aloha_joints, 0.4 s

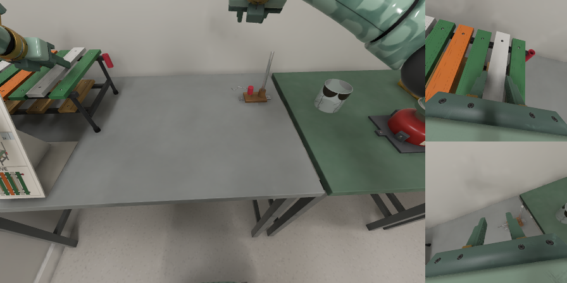R joints 110 21 -73 81 78 -106 -83, 724 -123 311, 78 -11 -62, -15 -99 -1, 43. L joints 111 55 -96 67 97 -56 -149, 743 452 188, 70 0 -71, 0 -100 0, 39. Torso joints 210. Base. Camera 201 -3 456, 63 -3 -78, -4 -100 0
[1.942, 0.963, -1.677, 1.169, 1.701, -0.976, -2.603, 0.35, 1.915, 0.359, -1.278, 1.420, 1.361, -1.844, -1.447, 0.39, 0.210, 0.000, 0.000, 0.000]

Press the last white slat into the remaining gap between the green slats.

[1.892, 0.961, -1.676, 1.160, 1.676, -0.920, -2.619, 0.26, 1.914, 0.352, -1.279, 1.407, 1.356, -1.838, -1.454, 0.39, 0.209, 0.000, 0.000, 0.000]
